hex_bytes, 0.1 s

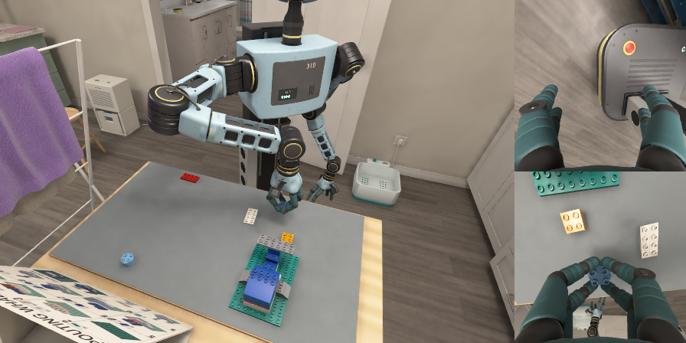R 95 598 590, 1 100 0, -90 1 44, 1, tips 19 -8 129, 19 9 130, -19 8 129, -19 -11 130. L 363 1031 1076, -16 98 -7, -89 -18 -42, 112, tips 19 66 131, 19 -66 131, -19 -66 131, -19 66 131. Base. Camera 1499, 2 62 78, 100 -3 0

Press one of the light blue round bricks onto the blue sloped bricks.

9307CE7687F48017E4FFF800800800800800800800800800800800800800800800800800800000800800800800800800800800800800800800800800800
